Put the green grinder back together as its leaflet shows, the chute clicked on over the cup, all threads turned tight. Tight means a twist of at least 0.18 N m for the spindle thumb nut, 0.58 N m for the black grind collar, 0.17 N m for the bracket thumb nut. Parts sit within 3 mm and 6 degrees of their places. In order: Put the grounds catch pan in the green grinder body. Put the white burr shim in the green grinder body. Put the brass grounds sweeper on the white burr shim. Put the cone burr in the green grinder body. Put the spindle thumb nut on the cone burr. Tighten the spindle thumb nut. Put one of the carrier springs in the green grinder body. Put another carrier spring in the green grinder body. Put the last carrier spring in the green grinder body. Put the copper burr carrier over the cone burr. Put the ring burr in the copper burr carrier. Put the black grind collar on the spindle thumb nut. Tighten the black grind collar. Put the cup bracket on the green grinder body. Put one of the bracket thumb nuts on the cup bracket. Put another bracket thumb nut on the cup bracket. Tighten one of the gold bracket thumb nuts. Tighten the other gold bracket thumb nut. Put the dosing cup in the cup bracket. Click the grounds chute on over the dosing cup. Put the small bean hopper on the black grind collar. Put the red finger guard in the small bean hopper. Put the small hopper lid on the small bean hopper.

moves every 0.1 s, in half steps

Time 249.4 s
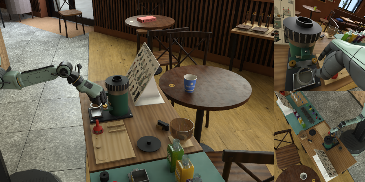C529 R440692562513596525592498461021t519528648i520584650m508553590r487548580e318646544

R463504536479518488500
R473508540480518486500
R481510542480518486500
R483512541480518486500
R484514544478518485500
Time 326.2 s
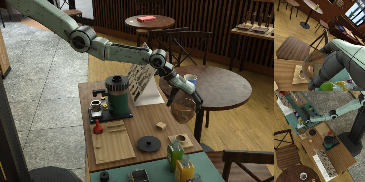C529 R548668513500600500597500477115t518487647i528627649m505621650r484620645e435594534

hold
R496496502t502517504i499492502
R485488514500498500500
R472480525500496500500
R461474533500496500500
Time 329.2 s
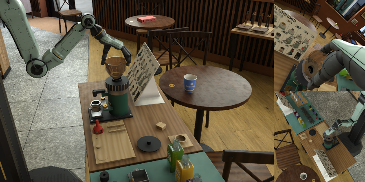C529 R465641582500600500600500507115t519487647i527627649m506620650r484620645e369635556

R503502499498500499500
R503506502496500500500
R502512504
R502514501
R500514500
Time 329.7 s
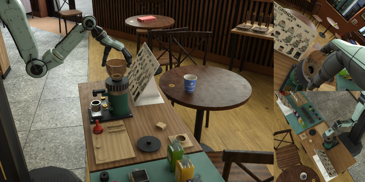C529 R466644582500600498600500507115t519487647i528627649m506620650r484620645e369635556

R498512499
R498506499
R500502500
hold
hold
Rt501514504i499495502
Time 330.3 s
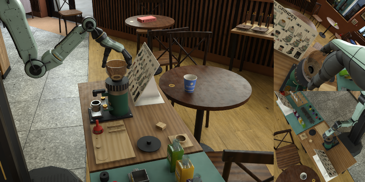C529 R466646582500600498600500507115t519487647i528627649m506620650r484620645e367635556

Rt500505502i500498501m500499500
Rt500501500i500501500m500501500
Rt500499500r500501500
Ri500501499m500501500r500502500
Ri500501499
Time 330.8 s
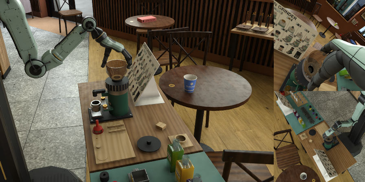C529 R466646582500600498600500507115t519484647i528627648m506622650r484621645e368635556

Rt500499500i500504498m500502500r500503500
Rt500497499m500504500r500504500
Ri500502499
Ri500499500m500503499r500503500
Rt500501500i500497501r500504499
Rt500502501i500497502r500503499
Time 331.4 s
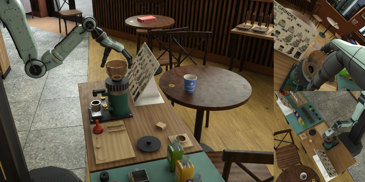C529 R466646582500600498600500507115t519482646i528630647m506627649r484626645e368635556

hold
Rt500502501
R500498500
R500484500
R500468500i499499500
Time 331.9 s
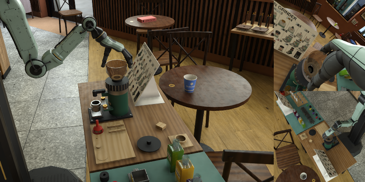C529 R466644582500600498600500507115t519485647i528628648m506627649r484628645e368635556

R500466500
R498472499
R500484500
R500494500
hold
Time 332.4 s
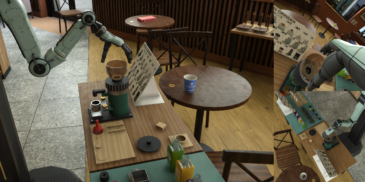C529 R466638582500600498600500507115t519485647i527627648m506627649r484628645e372635557

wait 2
Rm500494500r500499500
Ri497499500m500467496r500479501
Rt500501500i494499500m501437473r500444488
Ri493498500m502436453r502424454
Rm502460447r503445441
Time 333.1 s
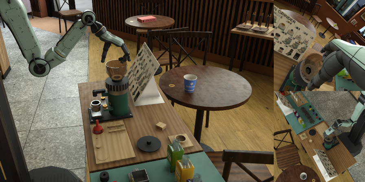C529 R466638582500600498600500507091t519486647i522626648m506567625r484572632e372635557

Rt500501500r503476452
Rm501497485
Rm500499496r500499492
Rr500500495
hold
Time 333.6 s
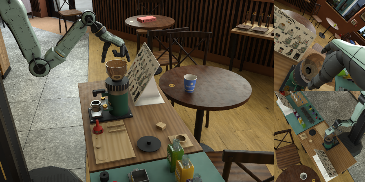C529 R466638582500600498600500507082t519487647i519625648m508552590r487548582e372635557

hold
hold
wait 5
R504498481500494500500t500509502i500491502
R508496461500488500500t500513502i500487502
R515498437500480500500t500515501i500485501
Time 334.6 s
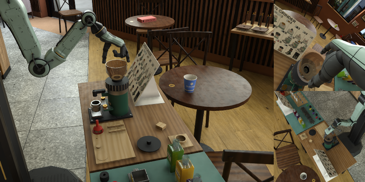C529 R467638578500600498599500512071t519494649i519617650m508552590r487548580e373635556

R517500418500474500500t500512500i500488500
R511508407502472501500t500510500i500489500
R503516407502470501500t500510500i500490500
R490528409500468500500t500511500i500489500
R470546411500464500500t500511500i500489500
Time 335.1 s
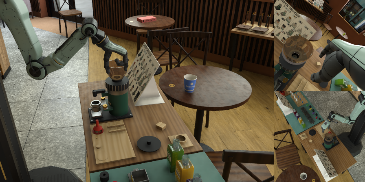C529 R468641554500600499592500539044t520512649i519599650m508552590r487548580e374634549

R452562419500464500500t500510500i500489500
R438574435500468500500t500509500i500489500
R429580450500472500500t500509500i501488500
R427586463499474502500t500510500i500495500
R434592471499478502500t500509500i500495500
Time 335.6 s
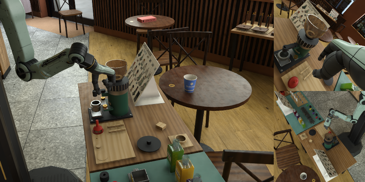C529 R451662537501600501576499565022t519526649i520583650m508552590r487548580e360636549

R447600476499482502500t500501499i500496499r500500499
R460604482499486502500t500499500i500499500
R475598488497492501500t500501500i500498500
R485582494497496501500t500504500i500497500m500500499
R495554497t500501500i500499500m500501500
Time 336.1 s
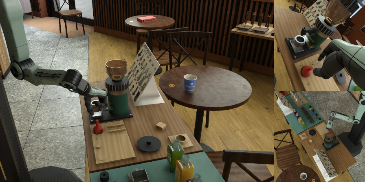C529 R442688533500600501568500573016t519531649i520580650m508552590r487548579e353636553

R500530500t500502500
R500512500m500500501
R500502500
hold
hold
hold
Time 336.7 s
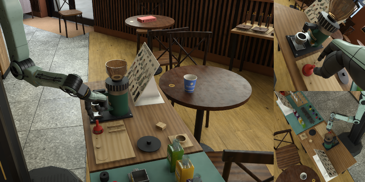C529 R441692533500600500568500573014t520533649i520580650m508552590r487548579e352636553

R502516501
R502530501
R500536500
R501536498
R501528498
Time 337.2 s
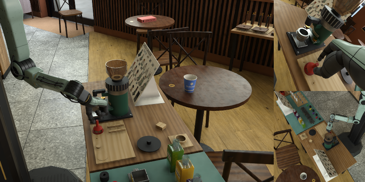C529 R442701533500600500568500573014t520533649i520580650m508552590r487548579e353636553

R500518500
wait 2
R500500500
hold
Rt500502500i500498500
Rt500505500i501495500
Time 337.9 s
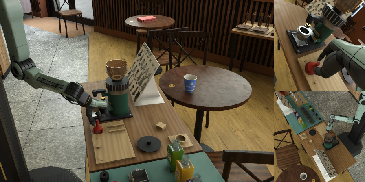C529 R442702533500600500568500573013t520533649i520579650m508552590r487548579e353636553

hold
Rt500505500i501495500
Rt500504500i500495500
Rt500504500
Rt500504500i500495500
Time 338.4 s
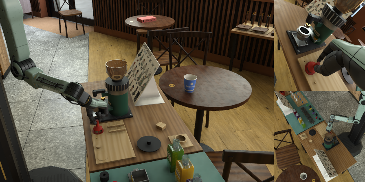C529 R442702533500600500568500573003t520540649i521572650m508552590r487548579e353636553

Rt500504500i501495500
Rt500501500i500499500
Rt500507497i501493497m500500498r500500499
Rt501514495i502487495m500499496r500500496
Rt502518494i503483494
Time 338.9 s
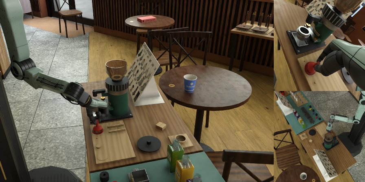C529 R442702533500600500568500573000t520542648i522570650m508552587r487548577e353636553

R500498500m500500496r500500496
R500488500m500500496r500500497
R500474500m500500496r500500497
R502448501m500500496r500501497
R504424500m500500496r500501497
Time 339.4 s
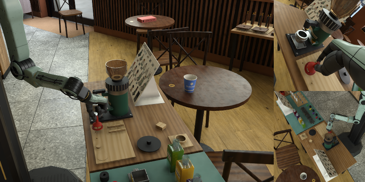C529 R442694533500600500568500573000t520543648i522570650m508552582r487549572e352636553

R513400501
R525384501500502500500m500500496r500501497
R540382502502504501500
R551386504502506501500
R565392503502508501500m500501498r500501498
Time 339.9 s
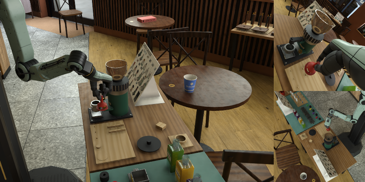C529 R452663533501600500571500570000t520543648i522570650m508552577r487550569e361636548

R577400503502508501500
R589408505502508501500
R595416508500510500500
R595420511500512500500
R592420520501514498500
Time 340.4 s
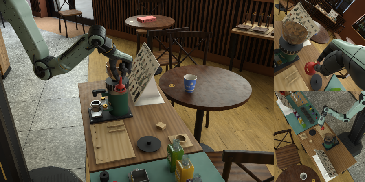C529 R477639535499600500578501563000t520543648i522570650m508553576r487551567e387630539

R570420547501516498500
R541424574501518498500
R500444597501518498500
R465462609501516498500
R442478610500516500500
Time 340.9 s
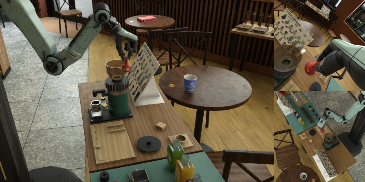C529 R480623559500600500587500549000t520543648i522570650m508553576r487551567e397627545

R436486604500514500500
R439490594500512500500
R449494581500510500500
R467506553502506501500
R486518524
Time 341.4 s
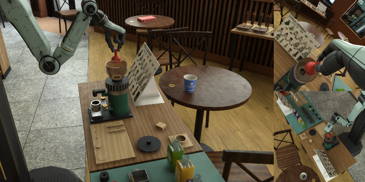C529 R466622580500600500591500541000t520543648i522570650m508553576r487551567e387631556

R496514507
hold
hold
hold
R500520500
